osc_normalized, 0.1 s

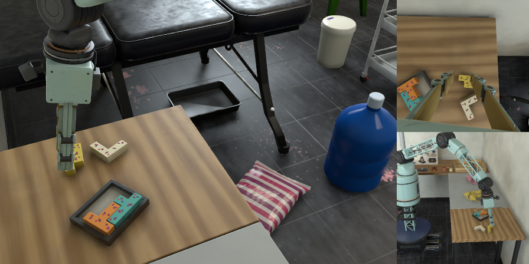R 820 -701 868, 24 -2 -97, -12 -99 -1, 57. Camera 807 31 1487, -30 -70 -65, -92 39 -1

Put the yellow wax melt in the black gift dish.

[0.002, -0.004, -0.008, 0.004, 0.001, 0.009, 0.35]
